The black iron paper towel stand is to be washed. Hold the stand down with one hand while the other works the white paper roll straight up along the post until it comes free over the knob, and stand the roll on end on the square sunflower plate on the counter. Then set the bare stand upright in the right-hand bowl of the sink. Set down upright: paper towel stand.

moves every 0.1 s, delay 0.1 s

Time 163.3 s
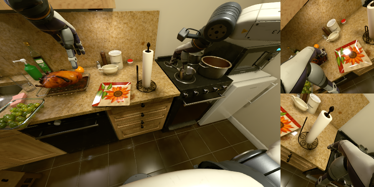C545 R547560354500600500477500597096t515488623i521606624m504606625r487607622l472604602e616507276 L444537333500600500523500403096t515512623i521394624m504394625r487393622l472396602e382517268 E486545

hold
B500495500
B500481500
B500465500
B500454500
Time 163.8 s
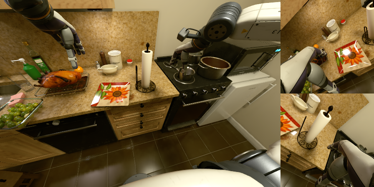C545 R548560354501600500477500597096t515488623i521606624m504606625r487607622l472604602e619506276 L444537333501600500523500403096t515512623i521394624m504394625r487393622l472396602e385517268 E486545

B500452500
B500460500
B500476500
hold
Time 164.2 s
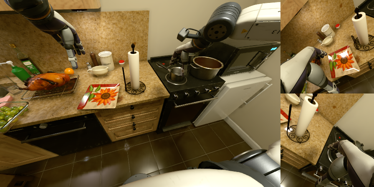C545 R547561354499600500477500597096t515488623i521606624m504606625r487607622l472604602e613507275 L444537333499600500523500403096t515512623i521394624m504394625r487393622l472396602e379517267 E486545

hold
hold
hold
hold
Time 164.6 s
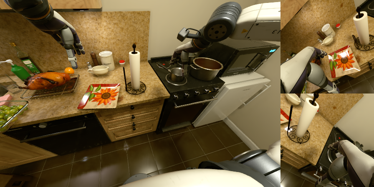C545 R548560354500600500477500597096t515488623i521606624m504606625r487607622l472604602e617506276 L444537333500600500523500403096t515512623i521394624m504394625r487393622l472396602e383517268 E486545

hold
hold
hold
R493507502500499501500t500504501i500496501m500495500r500495500l500497502 L501502504502499497500t500498501i500502501m500503500r500503500l500502501
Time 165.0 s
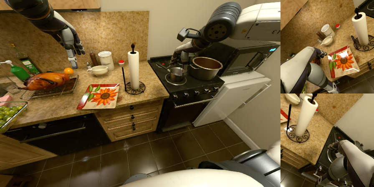C545 R547560354500600500477500597096t515488623i521606624m504606625r487607622l472604602e616507276 L444537333500600500523500403096t515512623i521394624m504394625r487393622l472396602e382517268 E486545

R488516505499498502500t500512501i500488501m500488500r500488500l500491505 L507505511504497493500t500494502i500503501m500502500
R481528509499497503500i500487501m500488500r500488500 L512508519506495489500t500498501i500502501m500502500
R474535512499497504500t500505500i500496500m500495500r500495500l500496502 L514510525508493487500
R470539513498496505500t500502500i500501500r500496500l501496501 L515512527509492485500
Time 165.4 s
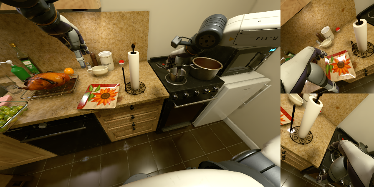C545 R540571357496600499474500596080t515499624i521593626m504594625r488595622l472596607e611506283 L449540340513599508530504405096t515509624i521397625m504396625r488396622l472398603e382521271 E486545

R469540513498496505500t500508501i500497500m500498500 L515513526509492484500
R470540513499496505500t500503500i500497500m500496500l500498501 L515512525509493484500
R470541512499496505500t500508500i500497500m500497500 L516512526510493484500
R471541513499496505500t500498500i500501500m500499500 L517512526510492484500
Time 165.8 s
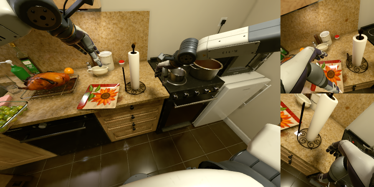C545 R527588363489599496468501595072t515505625i521591626m504592625r488592622l472594608e602507297 L456545352534591523541508409096t515509624i521398626m504396625r488396622l472398603e382528275 E486545

R472542513499497504500i500500499 L517513526510492484500e503515510
R474541513500497503500 L516513526510493484500
R477539512500498503500 L516513526509493484500
R479537511i500500501 L517513526509492484500
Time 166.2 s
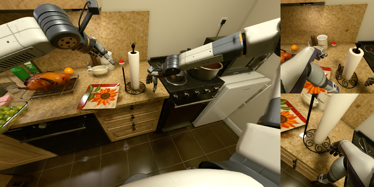C545 R516605368485599494464501593074t515502625i521591625m504592625r488592622l472593608e591513310 L464550363550577539553508415096t515509624i521398626m504396625r488396622l472398603e384535280 E486545

R481536510i500500501 L517513526510492484500
R486531509 L517514526510492484500
R490522507 L517514526509492484500
R495511504e498513507 L518513525509492484500e516525516
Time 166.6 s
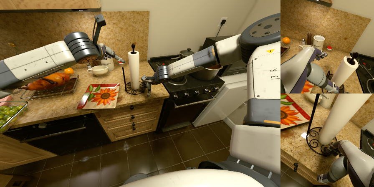C545 R510617372485599494464500593075t515502625i521591626m504592625r488592622l472593608e584522318 L472554374561558554563505423096t515509624i521398626m504396625r488396622l472398603e390545286 E486545

R498504501 L517513524509493484500e518526516
L514510520508494488500e514523512
L510508514506495491500e513518509
L505503508
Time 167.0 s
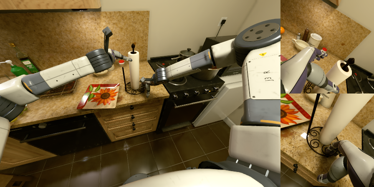C545 R509619372484599494464500593075t515502625i521591626m504592625r488592622l472593608e585524319 L478558384565540565571501429096t515509624i521398626m504396625r488396622l472398603e396554292 E486545

hold
L499500500
hold
hold
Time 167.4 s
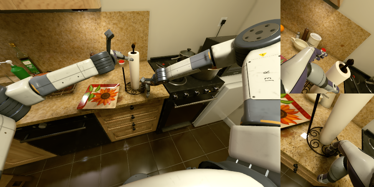C545 R509619372484599494464500593075t515502625i521591626m504592625r488592622l472593608e585524319 L478559384565539565571500430096t515509624i521398626m504396625r488396622l472398603e396555292 E486545

hold
R500504501
R500510501500499501500
R500516501
R500518502
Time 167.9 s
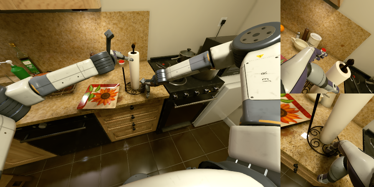C545 R509622373484598494463500593075t515502625i521591626m504592625r488592622l472593608e585527320 L478559384565539565571500430096t515509624i521398626m504396625r488396622l472398603e396555292 E486545

R500515502
R501511500499500500500
R501510499
hold
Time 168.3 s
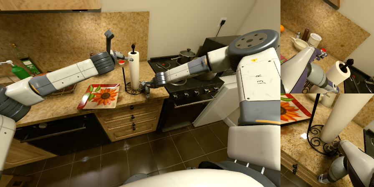C545 R509624374483598496463498593074t515502625i521591626m504590624r488592622l472593608e585530322 L478558384565539566571501430096t515509624i521398626m504396625r488396622l472398603e396555293 E486545

hold
Rm499504503
hold
Rm499505504 L504502506t500495501i500503500m500505500r500505500l500501501
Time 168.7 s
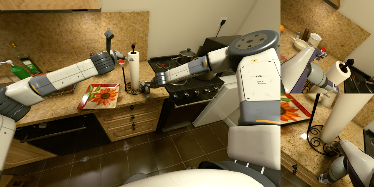C545 R509624374483598496463497593073t515502625i521591626m504589624r488592622l472593608e586530321 L478558384565539565571500430096t515509624i521398626m504396625r488396622l472398603e396555293 E486545

R501509499 L511505513i500503500
R501509499m500506503 L519509521i500501499m500504500
R501509499 L524511527500500499500l500503502e527503515
R501508499m500507502 L525510528
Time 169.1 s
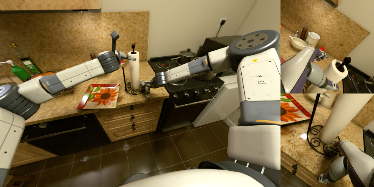C545 R509624374483598496463497593073t515502625i521591626m504589626r488592622l472593608e586530321 L485561391565539565571500429086t515504625i521405627m504401625r488401622l472399604e404557297 E486545

Rm499507501 L521509524t500501500i500493498
Rm499508501 L515507516t500496500i500494498m500502500
R500507500 L506503508t500500499i500496498m500501500
Rm499508501 L501501504i500498499
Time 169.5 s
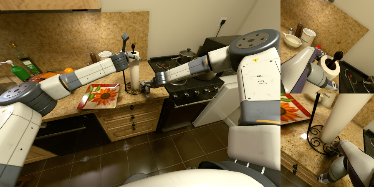C545 R509624374483598496463498593074t515502625i521591626m504590626r488592622l472593608e585529321 L492563397565538565571500430084t515502625i521403627m504403625r488401622l472401605e412558301 E486545

R500506500 Lm500499500
Lt500489500i501504498m500511500r500512500l501508503
Rm500509500 Lt500486500m500512500
Lt500487500i500505498m500512500r500512500l500507503
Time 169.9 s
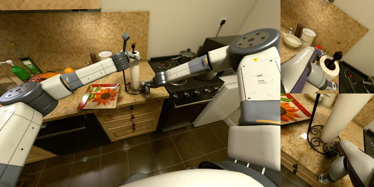C545 R509623374483598495463498593074t515502625i521591626m504590626r488592622l472593608e585529321 L492563397565538566571500430071t515495624i521408626m504411625r488411622l473408608e413558301 E486545

Lt500488500i500509499m500512500r500512500l500514501
Lt499500500i500512500m500501500r499500500l500515501
Li500512500m500498500r500498500
Lt499500500i500512500l500498500
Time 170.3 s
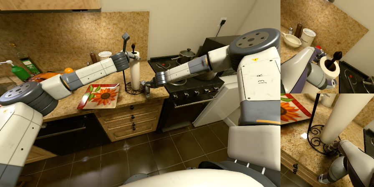C545 R509624373483598495463498593074t515502625i521591626m504591625r488592622l472593608e585529321 L492563397565538566571500430062t515494624i521419625m504415626r487414622l472422609e413558301 E486545

Lt500495500i500499500m500502500r501500500l500499500
Rm500509501 Lt501487500i500499500m500505500
Lt501482499i500502499m500506499l500499500
L499497502t500486499i499507499r500502500l500501500
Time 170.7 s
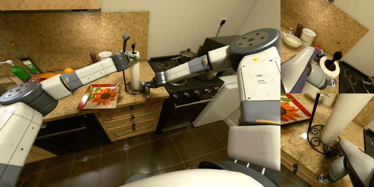C545 R509624373483598495463498593074t515502625i521591626m504591625r488592622l472593608e585529321 L492563397565538566571500430058t516490624i521418625m504416626r488414622l472420609e413558301 E486545

L499488502t500487499i499510499m500506499
L499477502l501500500e500484501
L500468502m500506499r500502500l500501500e501477500
L500460502
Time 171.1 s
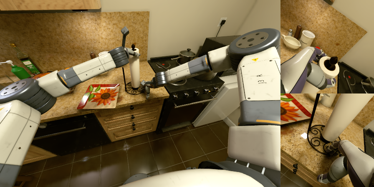C545 R509624373483598495463498593074t515502625i521591626m504591625r488592622l472593608e585529321 L492555397565538566571500430055t515489624i521420625m504418625r488416622l473420609e413553301 E486545

L500454502
L500452502e506471499
L499451502
L500451502i500506500r500502500
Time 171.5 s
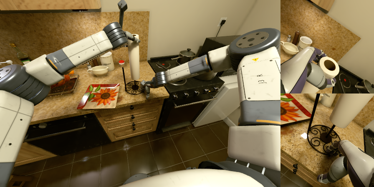C545 R509623373483598495463498593074t515502625i521591626m504591625r488592622l472593608e585529321 L492534397565538566571500430053t515488624i520421625m504419625r488416622l472421609e416541301 E486545

Rm500510501 L500450502t501487499i500508499m500505500
Rm500510500 L500451502e512471497
L499451502e514469496
L499450502e516471495
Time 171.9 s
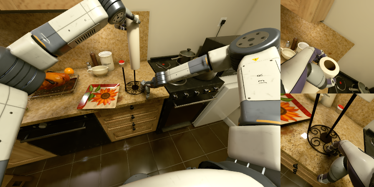C545 R509624373483598495463498593074t515502625i521591626m504591625r488592622l472593608e585529321 L492513397565538565571500430052t515488624i521422625m504420625r488418622l472421609e421529300 E486545

L499451502e519473495
Rm499510501 L499452503r500502500e521473494
L500454503e524473493
L500458502e523470489
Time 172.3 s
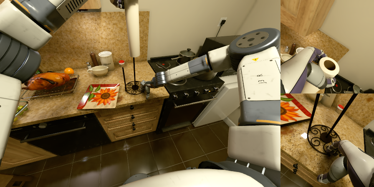C545 R509624373483598495463498593074t515502625i521591626m504591625r488592622l472593608e585529321 L492492397565539565571500429051t515487624i521422625m504420625r488419622l472421609e430518297 E486545

L500460502e525468486
L499465502e525470486
L499471503e526478488
L499481503e520486492
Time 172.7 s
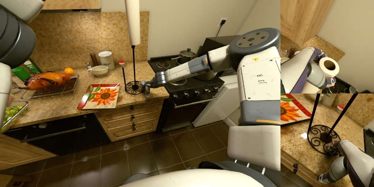C545 R509623373483598495463498593075t515502625i521591626m504592625r488592622l472593608e585529321 L492477397565539565571500429051t515487624i521422625m504420625r488419622l472421609e440506291 E486545

hold
Rm500509501
hold
hold
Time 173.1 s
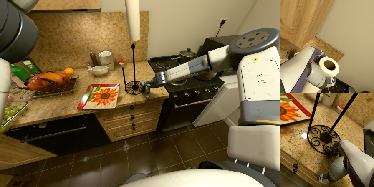C545 R509624373483598495463498593074t515502625i521591626m504591625r488592622l472593608e585529321 L492475397565538566571500430051t515487624i521422625m504420625r488419622l472421609e443505290 E486545

hold
hold
L499502504
L499503505
hold
